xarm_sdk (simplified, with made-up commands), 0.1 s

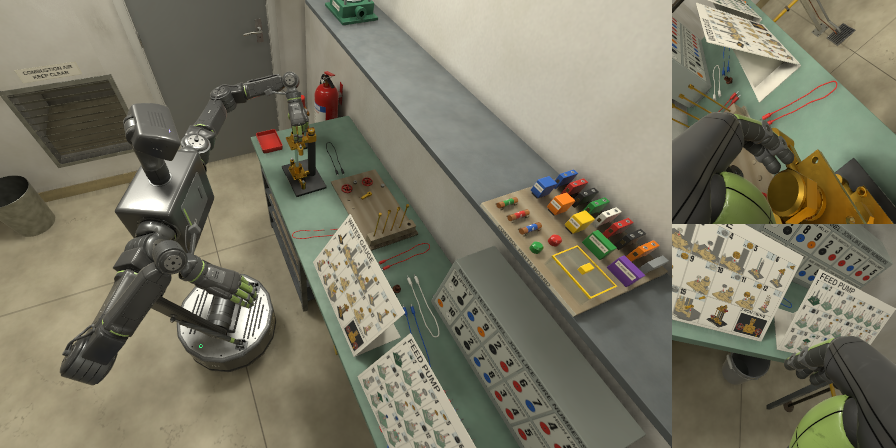R 304 -314 1205, -1 0 -100, 100 1 -1, 96, tips 15 -12 123, 21 106 124, 4 106 125, -13 107 122, -28 104 102. L 362 505 1103, -1 0 -100, -37 93 0, 54, tips 15 -12 124, 24 -81 125, 7 -81 125, -10 -41 63, -22 -40 57. Base. Camera 585 -732 2114, -1 60 -80, 100 7 4
right.set_servo_cartesian([304.1, -313.9, 1205.2, -179.7, 0.2, 90.3])
right.set_gripper_position(850)
right.move_thumb(15.0, -12.1, 123.1)
right.move_index(21.1, 105.7, 124.2)
right.move_middle(4.0, 106.3, 125.3)
right.move_ring(-12.5, 106.7, 121.6)
right.move_little(-28.1, 104.4, 102.2)
left.set_servo_cartesian([362.0, 504.7, 1103.3, 179.8, -0.2, -158.3])
left.set_gripper_position(478)
left.move_thumb(15.4, -12.1, 124.2)
left.move_index(24.1, -81.2, 125.0)
left.move_middle(6.5, -81.1, 125.4)
left.move_ring(-9.8, -41.4, 63.2)
left.move_little(-21.8, -39.8, 56.5)
base.move(0.0, 0.0, 0.0)

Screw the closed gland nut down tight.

right.set_servo_cartesian([304.5, -313.8, 1205.1, -179.6, 0.2, 90.3])
right.move_thumb(14.9, -12.0, 123.1)
left.set_servo_cartesian([362.3, 505.0, 1102.9, 179.8, -0.3, -144.3])
left.set_gripper_position(476)
left.move_thumb(15.2, -12.3, 124.3)
left.move_index(24.1, -81.0, 125.0)
left.move_middle(6.5, -81.0, 125.4)
left.move_ring(-9.8, -41.1, 64.5)
left.move_little(-21.4, -39.5, 58.0)
base.move(0.0, -0.3, 0.0)
